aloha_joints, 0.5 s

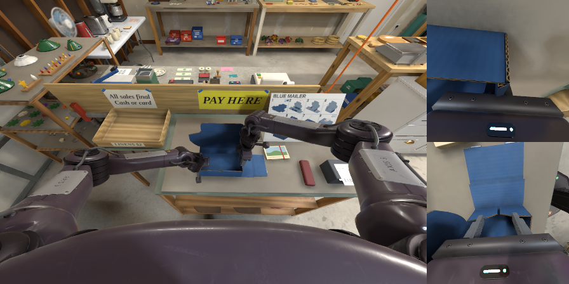R joints 71 30 -100 77 -67 -12 48, 492 -155 91, 1 0 -100, -100 3 -1, 64. L joints 54 28 -99 84 -28 -49 120, 507 76 34, 51 -1 -86, 2 100 0, 9. Torso joints 874. Base. Head 0 55. Camera 118 2 775, 57 0 -82, 0 -100 0
[0.936, 0.484, -1.734, 1.460, -0.494, -0.850, 2.090, 0.09, 1.242, 0.528, -1.752, 1.352, -1.162, -0.202, 0.836, 0.58, 0.874, 0.000, 0.000, 0.000, 0.000, 0.961]

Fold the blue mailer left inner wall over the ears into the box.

[0.927, 0.469, -1.771, 1.427, -0.423, -0.842, 2.065, 0.08, 1.234, 0.520, -1.758, 1.334, -1.154, -0.197, 0.825, 0.58, 0.872, 0.000, 0.000, 0.000, 0.000, 0.961]
